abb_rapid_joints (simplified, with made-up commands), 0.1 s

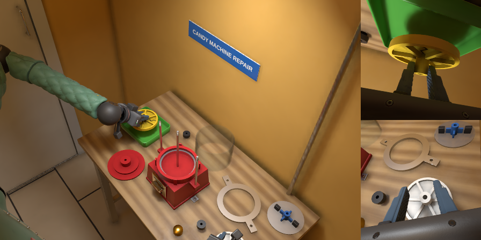R joints 92 83 -101 139 46 -46 -128, 630 -319 81, 71 29 -64, 37 -93 0, 44. L joints 100 63 -108 132 36 -74 -91, 723 291 90, 75 12 -65, -16 99 0, 23. Torso joints 445. Base. Camera 206 -578 1121, 44 53 -73, 77 -63 1
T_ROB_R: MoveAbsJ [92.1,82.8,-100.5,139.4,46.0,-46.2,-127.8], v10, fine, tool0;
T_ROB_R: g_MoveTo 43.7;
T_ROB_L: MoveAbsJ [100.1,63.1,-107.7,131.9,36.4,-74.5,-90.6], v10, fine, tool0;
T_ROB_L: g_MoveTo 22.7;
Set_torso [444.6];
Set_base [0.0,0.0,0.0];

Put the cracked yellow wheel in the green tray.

T_ROB_L: MoveAbsJ [99.9,63.0,-107.8,131.8,36.3,-74.4,-90.4], v40, fine, tool0;
T_ROB_L: g_MoveTo 10.5;
